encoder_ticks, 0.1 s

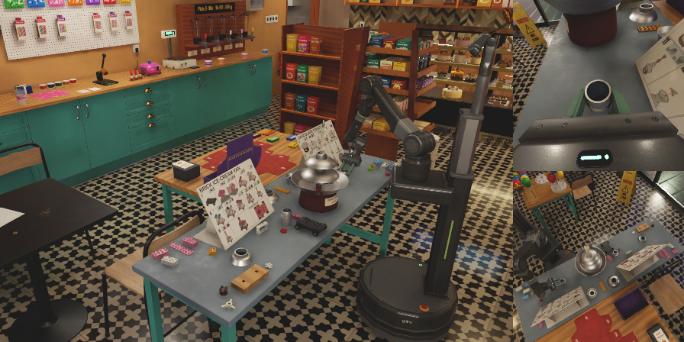R joints 41 64 89 56 67 27, 430 -141 64, 28 77 -57, 94 -34 0, 46. Torso joints 531. Base. Camera 262 2199 1093, 26 -87 -41, -96 -29 0
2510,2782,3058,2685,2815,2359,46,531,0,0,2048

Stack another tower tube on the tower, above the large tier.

2508,2757,3070,2683,2817,2370,37,531,0,0,2048
